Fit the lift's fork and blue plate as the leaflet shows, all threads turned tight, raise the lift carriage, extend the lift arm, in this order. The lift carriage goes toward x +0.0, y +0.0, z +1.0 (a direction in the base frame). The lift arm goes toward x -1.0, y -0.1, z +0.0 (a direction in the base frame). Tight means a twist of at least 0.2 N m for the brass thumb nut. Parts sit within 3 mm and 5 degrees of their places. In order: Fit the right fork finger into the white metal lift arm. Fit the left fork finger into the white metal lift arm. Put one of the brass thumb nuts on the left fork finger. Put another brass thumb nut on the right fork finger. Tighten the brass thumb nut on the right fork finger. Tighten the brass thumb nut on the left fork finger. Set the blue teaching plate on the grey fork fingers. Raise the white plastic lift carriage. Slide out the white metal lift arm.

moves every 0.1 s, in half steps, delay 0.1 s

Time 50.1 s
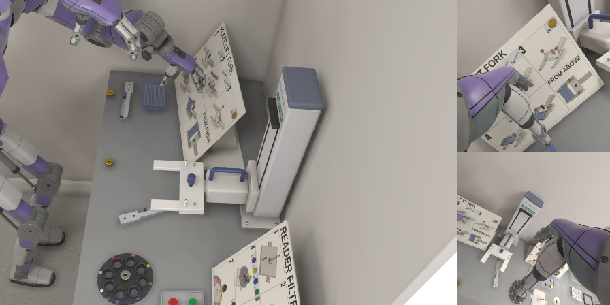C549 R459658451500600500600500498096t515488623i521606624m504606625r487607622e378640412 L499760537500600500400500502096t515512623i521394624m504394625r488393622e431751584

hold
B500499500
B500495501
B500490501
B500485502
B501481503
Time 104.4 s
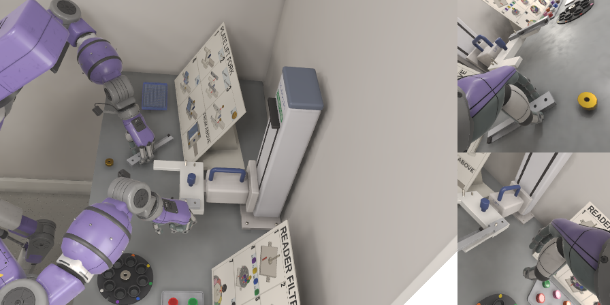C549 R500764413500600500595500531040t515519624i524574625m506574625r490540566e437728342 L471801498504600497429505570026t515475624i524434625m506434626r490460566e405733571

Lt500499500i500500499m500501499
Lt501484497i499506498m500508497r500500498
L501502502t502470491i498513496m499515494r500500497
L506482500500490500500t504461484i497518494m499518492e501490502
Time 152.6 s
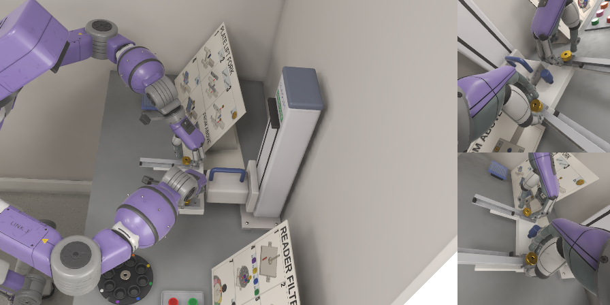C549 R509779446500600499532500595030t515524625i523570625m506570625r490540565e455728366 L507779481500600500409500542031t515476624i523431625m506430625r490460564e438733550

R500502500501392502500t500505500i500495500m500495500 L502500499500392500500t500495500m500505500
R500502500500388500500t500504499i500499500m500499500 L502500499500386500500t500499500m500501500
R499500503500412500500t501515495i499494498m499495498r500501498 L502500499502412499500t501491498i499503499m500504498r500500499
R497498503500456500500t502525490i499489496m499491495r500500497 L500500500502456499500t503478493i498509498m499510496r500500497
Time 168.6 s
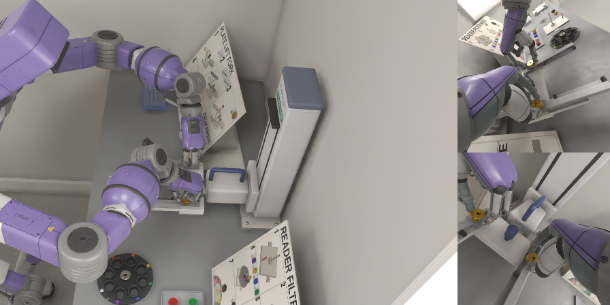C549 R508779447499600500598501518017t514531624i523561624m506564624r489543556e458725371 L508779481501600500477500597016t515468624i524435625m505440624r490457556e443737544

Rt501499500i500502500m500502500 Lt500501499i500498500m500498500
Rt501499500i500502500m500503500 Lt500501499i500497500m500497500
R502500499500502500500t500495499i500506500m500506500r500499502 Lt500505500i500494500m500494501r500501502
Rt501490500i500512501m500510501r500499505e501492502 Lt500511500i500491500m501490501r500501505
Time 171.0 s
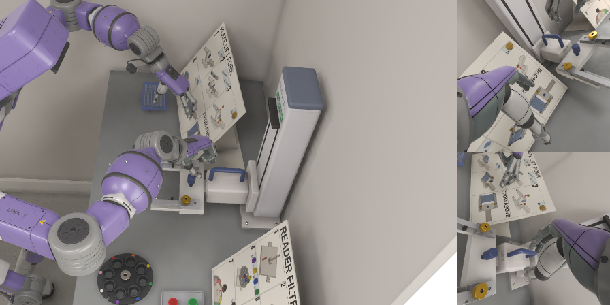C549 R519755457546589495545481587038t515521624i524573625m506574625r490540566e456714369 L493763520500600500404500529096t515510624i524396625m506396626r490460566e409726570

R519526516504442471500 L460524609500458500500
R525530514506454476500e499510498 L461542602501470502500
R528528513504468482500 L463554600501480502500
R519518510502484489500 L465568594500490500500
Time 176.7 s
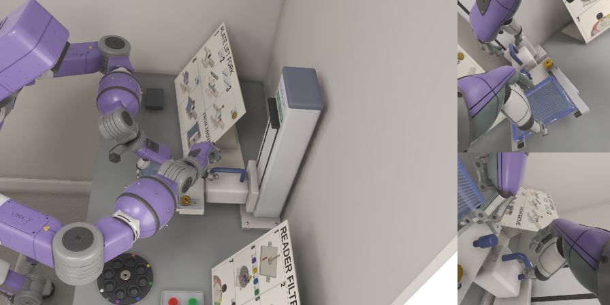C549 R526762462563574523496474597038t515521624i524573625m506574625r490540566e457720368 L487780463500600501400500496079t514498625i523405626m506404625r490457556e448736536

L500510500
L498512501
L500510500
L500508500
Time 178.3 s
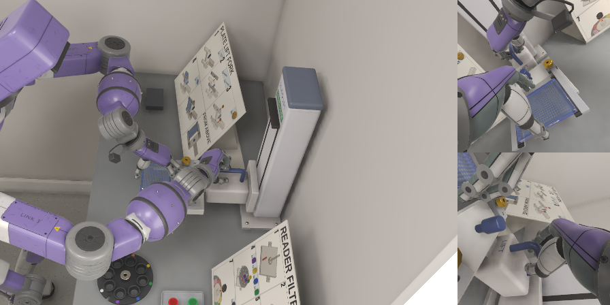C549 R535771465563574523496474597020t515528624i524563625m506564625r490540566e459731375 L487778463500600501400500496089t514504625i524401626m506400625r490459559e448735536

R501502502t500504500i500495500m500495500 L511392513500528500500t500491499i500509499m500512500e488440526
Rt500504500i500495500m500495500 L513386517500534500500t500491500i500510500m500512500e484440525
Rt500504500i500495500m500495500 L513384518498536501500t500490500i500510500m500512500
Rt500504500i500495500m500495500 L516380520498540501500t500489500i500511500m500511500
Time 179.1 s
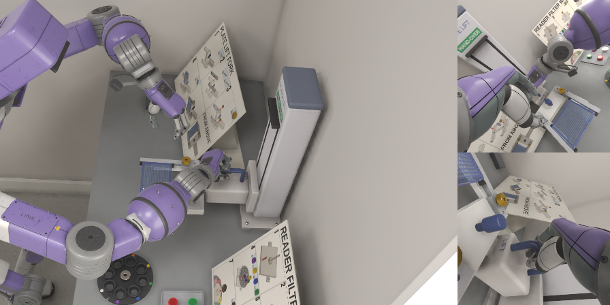C549 R535772465563574523496474597000t515538624i524552626m506552626r490540566e459731376 L492733470500600501410499543042t515481625i524424626m506425625r490460566e443714544

R502456499t500503499i499496499m500498499e500470496 L532388539500558500500t500498500i500501500m500500499r500501500
R501434497t501514494i497490496m499491494r500500498e503458497 L529396538499556498500m500498500
R501410497t502529485i495484493m498482489r500500497e500448496 L525412531499548498500m500496501r500500501
R500400496t503537478i494481490m498478486 L517436523500536500500i500499500
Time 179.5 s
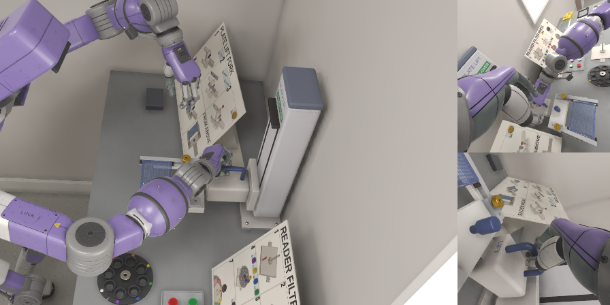C549 R535768465563575522496475597000t517538625i524552626m506554627r490540566e460726376 L498714477500600500430500571032t516476624i524428625m506429624r490460566e444707540

R500398496t503535480r500500497 L509468512502518499500
R499394498i497480490m497481488r500500497 L503488503
R497394499t504531483i495482491
R499396498r500500497e496452506 L498500501500500500500e500498500
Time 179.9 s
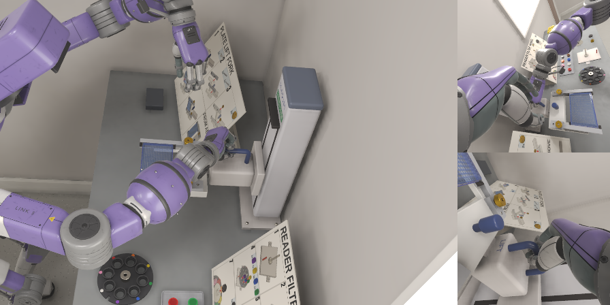C549 R535747465563575522496475597000t516544622i524549625m507551625r490540561e459717375 L501702481500600500446500584038t515479625i524427626m506426625r490460566e446702535

R499400498e495452510 Le497498503
R499402498r500501497e497454514
R499402498e495456515
R499406498e493458515 L499500498
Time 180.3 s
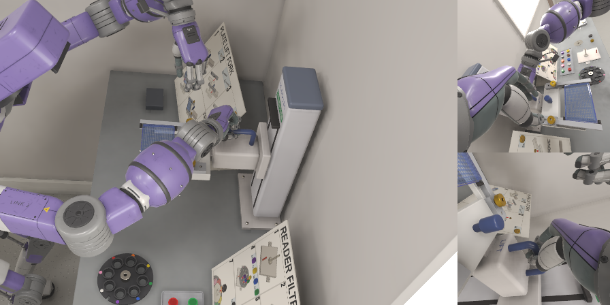C549 R535728465563574522495475597000t515544622i523549625m506551625r490540558e459709377 L501702481500600500446500584038t515479625i524427626m506426625r490460566e446702536

R499422498m498481488r500501499e496466518
R499432498e496470517
R499448498e497478514
R499460498r500501499e495482508
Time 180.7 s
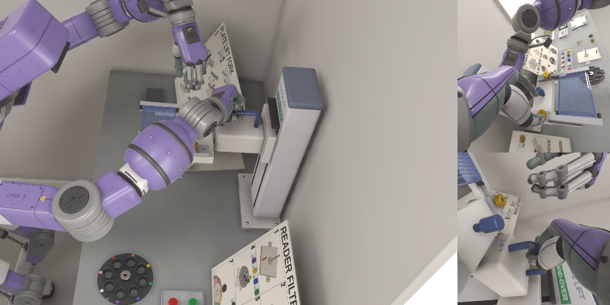C549 R535712465563574523495474597000t515544622i523549625m506551625r490542557e458702381 L501702481500600500446500584038t515479625i524427626m506426625r490460566e446702536

R499476498e498490505
R499484498e499494503
Rt505532481i494482491m498482488r500501500e497496499
hold
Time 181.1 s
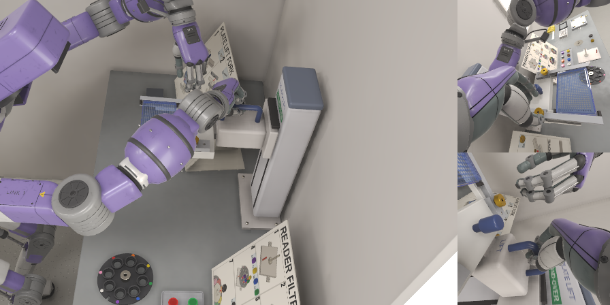C549 R535708465562575522495475597000t515544623i523549625m506551625r490543556e458700383 L501702481500600500446500584038t515479625i524427626m506426625r490460566e446702536

hold
R499490498t503525488i495487494m498486492
Rt501509497i498495499m499495498
Rt500499500i499501500m500501500
Rt499499500i499501500
Rt499499499i499502500m500501499
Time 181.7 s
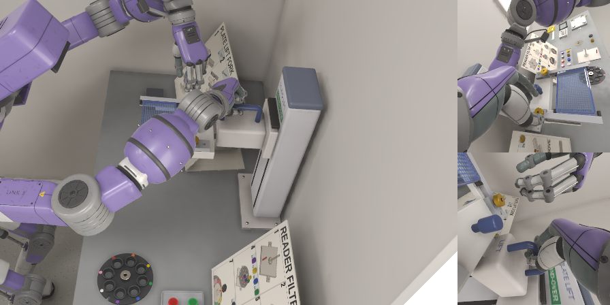C549 R535708465563574522496475597000t517541623i526551626m507553627r490543556e458700383 L501702481500600500446500584038t515479625i524427626m506426625r490460566e446702536

Rt499499499i500502499m499501498
Rt499496499i500506499m499505498r500499501
Rt498487500i501515500m500511498r500498505
Rt498479500i500517500m499517497r500499505
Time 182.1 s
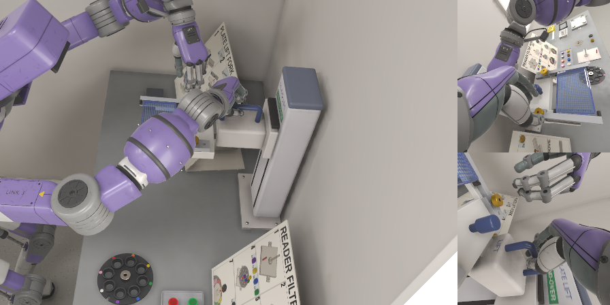C549 R535707465563574523496474597005t517537623i525555624m507559626r490543556e458700383 L501702481500600500446500584038t515479625i524427626m506426625r490460566e446702536

Rt498479501i500515501m499516499r500499505
Rt500491501i498509500m499508500r500499505
Rt500500501m500501501r500499504
Rr500499503
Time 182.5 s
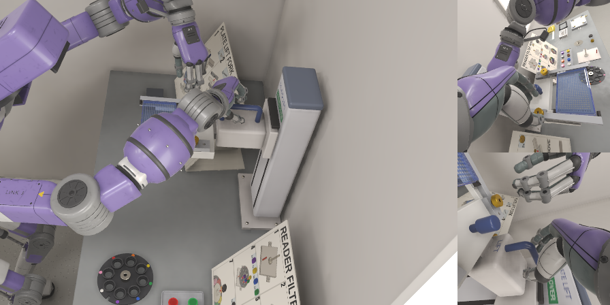C549 R535707465563574523496474597042t515517624i525572625m506575624r490541563e458699383 L501702481500600500446500584038t515479625i524427626m506426625r490460566e446702536

R496500500
R493496498r500500501
R483482494r500500501
R472468489
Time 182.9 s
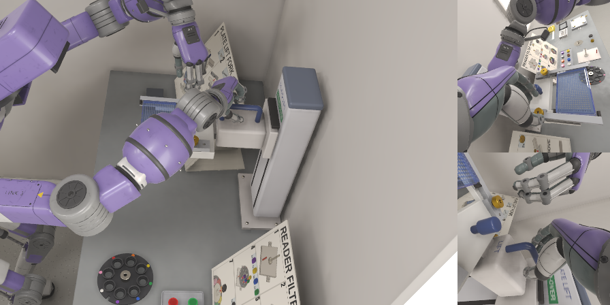C549 R534707465563574522496474597039t515520625i524573625m506574625r490540565e458699382 L501702481500600500446500584038t515479625i524427626m506426625r490460566e446702536

R465460481501502502500e481470473
R464466473500504506500
R461472459499510513500
R460482445499514520500 L501500497
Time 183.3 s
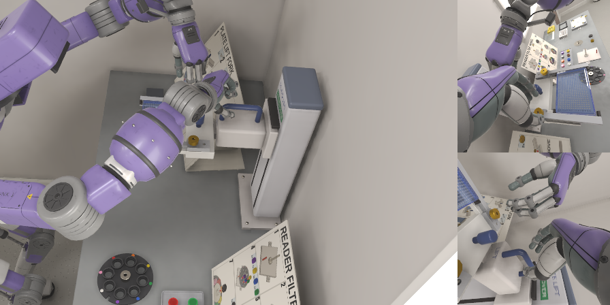C549 R527700460562576521498474597039t515520624i524573625m506574625r490540566e454695377 L501702481500600500446500584038t515479625i524427626m506426625r490460566e446702536

R457490424498522529500 L511504483
R454500412498526535500e462478444 L523508466
R452502401498530539500e457478442 L538512441
R455506402498528539500e459486447 L545514427
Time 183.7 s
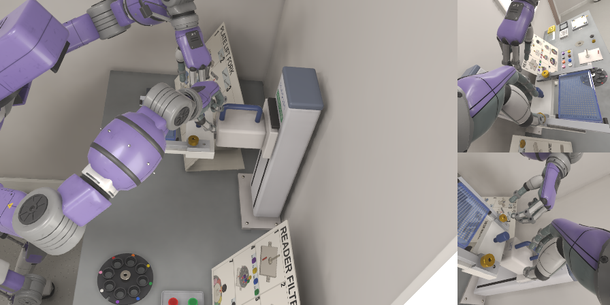C549 R517698444548587512519477595038t515520624i524573625m506574625r490540566e447690366 L504703476500600500446500584038t515479625i524427626m506426625r490460566e447702533

R463506418497524533500e473498461 L541514433
R473504440498518524500e486508473 L531514452
R484500470499510513500e495508487 L517518477
L506528493
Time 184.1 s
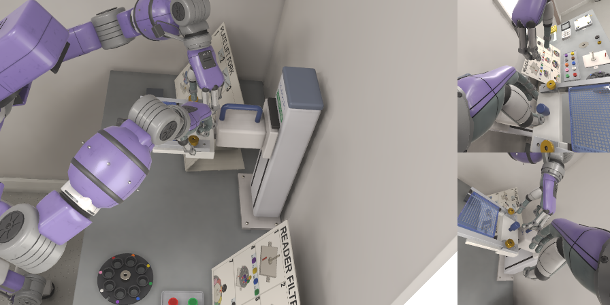C549 R509700429530595505538483591038t515520624i524573625m506574625r490540566e441689357 L511706464500600500447500585038t515479625i524427626m506426625r490460566e452700521

R500502500 L503534501
L500532500t500496500i500504500m500503500
R502500499 L500524500t500490500i500509500m500508500
L500516500t500488500i500513500m500512500
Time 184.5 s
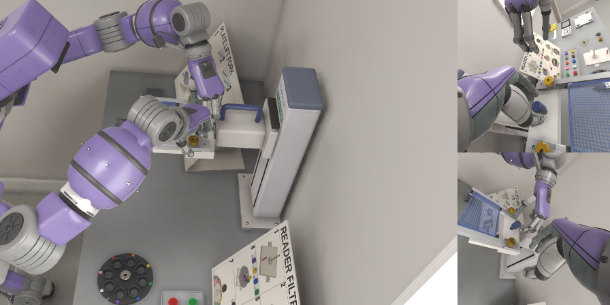C549 R509700428529596504539484591038t515520624i524573625m506574625r490540566e441690357 L512712463500600500446500584034t515478625i524429626m506428625r490460566e453704523

L500508500t500495499i500503500m500502500
L500504500t501484495i499507497m500506497r500500498
L500504500t503473489i498511495m500510495r500500497
L497504499t504466484i498516494m499515493r500500497
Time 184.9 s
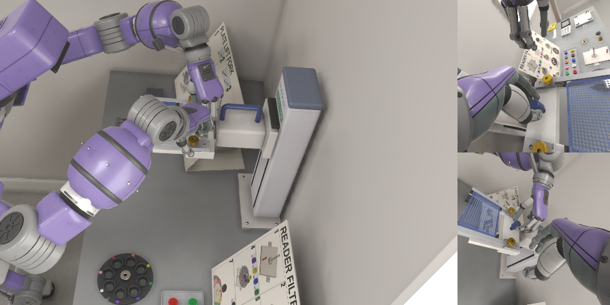C549 R509700428529595504539484591038t515520624i524573625m506574625r490540566e441690357 L512714464500600500446500584017t515469624i523437625m506436624r490460565e453706524

L490502497t504466484i498516494r500500497
L477502496t505466484i497517494m499515494r500500497
L457502495m500516493r500500497
L440502493r500500497
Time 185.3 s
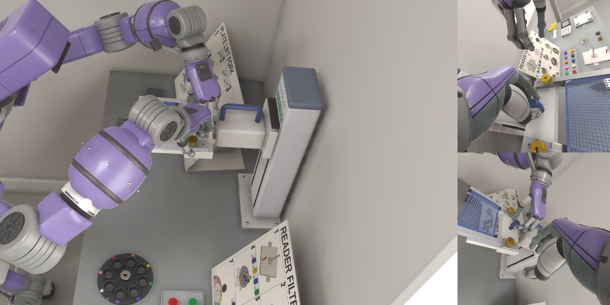C549 R510700428529596504539484591038t515520624i524573625m506574625r490540566e441690357 L509714464500600500446501584014t513466623i523438624m505436624r490460561e452706526

L433502493r500499497
L433502493e483500534
L433502493501500502500
L435502492t507468485i498516494m500515493r500499498
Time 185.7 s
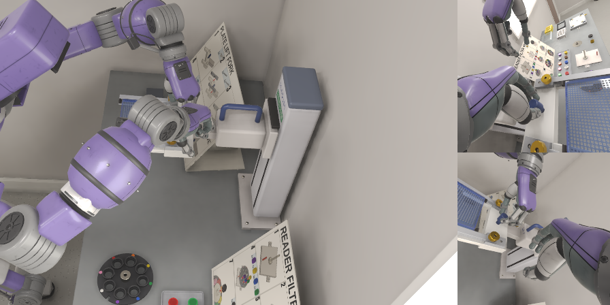C549 R509700428529596504539484591038t515520624i524573625m506574625r490540566e441690357 L496714463501600500446501584014t513467623i523438625m505436624r490459558e449708533

L444502493
L457502495t505476490i499512496m501511495
L477502496t502492498i499504499m501504499r500500501
Lt500501500i499499500m500499500r500501502
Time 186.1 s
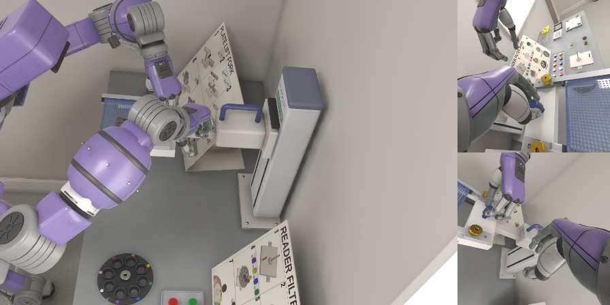C549 R509700428529596504539484591038t515520624i524573625m506574625r490540566e441690357 L487714463501600500446501584015t514467623i524438624m505436624r490458556e447708537

Li499498500
L499502498t500501500i499498500m500498500
Lt500501499i500497500m500497500
Lt501506499i500494500m500493500r500500501
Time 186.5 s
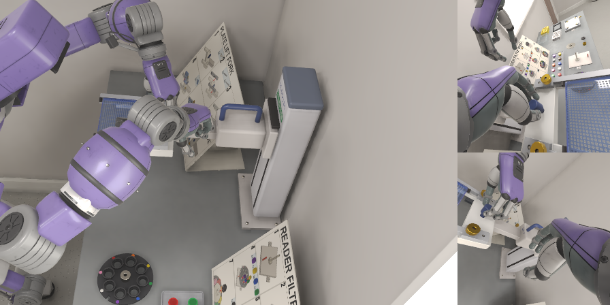C549 R509700428529595504539484591038t515520624i524573625m506574625r490540566e441690357 L486715462500600500446500584020t513470624i523436625m505435624r490459558e447708537

Lt502511500i501492500m501491501r500501504
Lt502509501m501494501r500501505
Lt501505501i500496501m501499501r500501505
Li500498501r500500504
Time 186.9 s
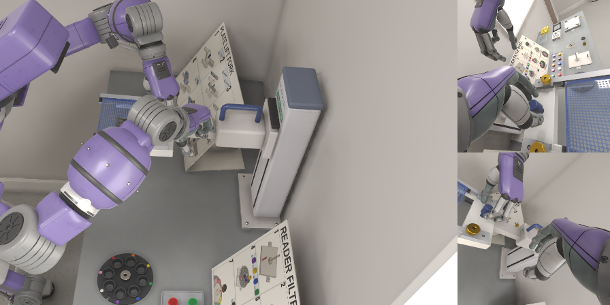C549 R509700428529595504539484591038t515520624i524573625m506574625r490540566e441690357 L486715462500600500446500584038t515480624i524428625m506426625r490460563e447708537

Lm500501500
L502498499
L502496499
L503492501
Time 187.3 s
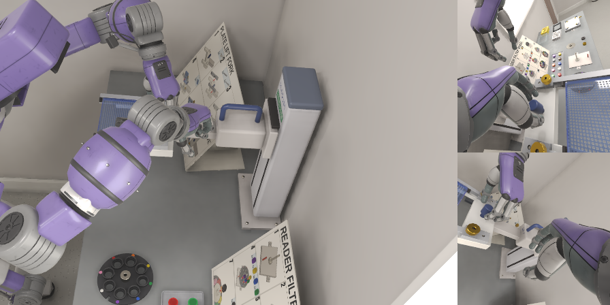C549 R509700428529595504539484591038t515520624i524573625m506574625r490540566e441690357 L486714462500600500446500584038t515480624i524427626m506427625r490460566e447708537

L501478502
L500462504
L496456523
L493460550
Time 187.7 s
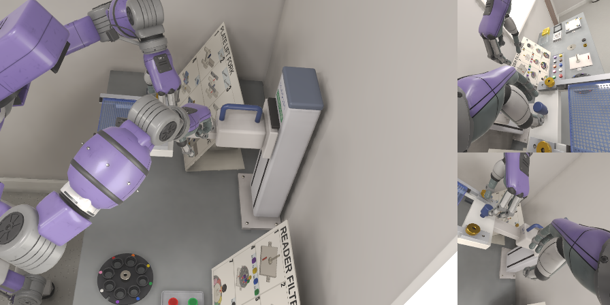C549 R509700428529595504539484591038t515520624i524573625m506574625r490540566e441690357 L486709463500600500446500584038t515480624i524427626m506427625r490460566e447706536

L489468585
L487474607
L485480619e452506561
L484482617e454502554
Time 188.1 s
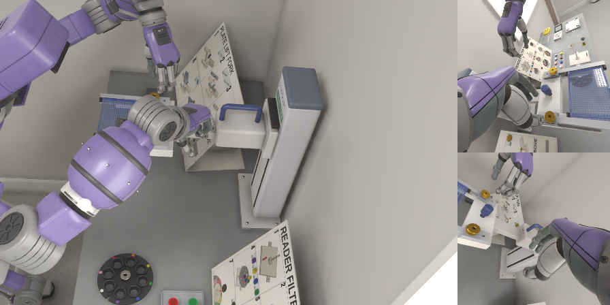C549 R509700428529595505539484591038t515520624i524573625m506574625r490540566e441690357 L484703481500600500446501584038t515480624i524427626m506427625r490460566e442705543

L487484597e462500540
L492488569
L497494537
L499496513
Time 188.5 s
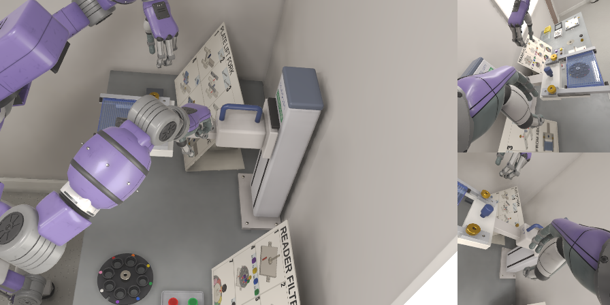C549 R509700428529595504539484591038t515520624i524573625m506574625r490540566e441690357 L482700499500600500446501584038t515480624i524427626m506427625r490460566e434706552

hold
hold
hold
hold
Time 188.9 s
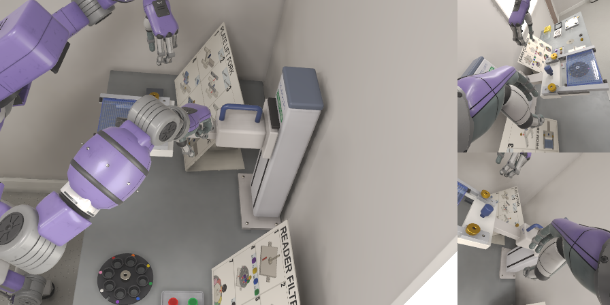C549 R509700428529595504539484591038t515520624i524573625m506574625r490540566e441690357 L482700500500600500446500584038t515480624i524427626m506427625r490460566e433705553

hold
hold
hold
hold
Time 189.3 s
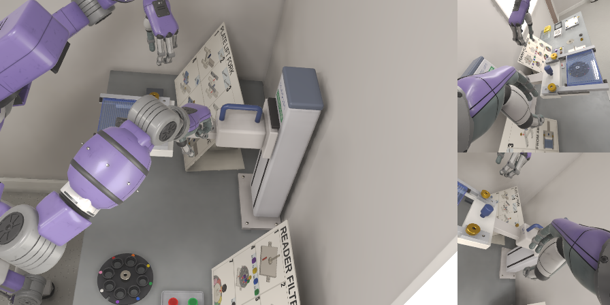C549 R509700428529595504539484591038t515520624i524573625m506574625r490540566e441690357 L482700500500600500446500584038t515480624i524427626m506427625r490460566e433705552

hold
hold
hold
hold
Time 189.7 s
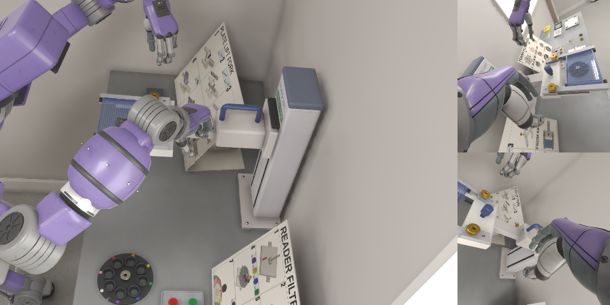C549 R509700428529595504539484591038t515520624i524573625m506574625r490540566e441690357 L482700500500600500446500584038t515480624i524427626m506427625r490460566e433705552

done
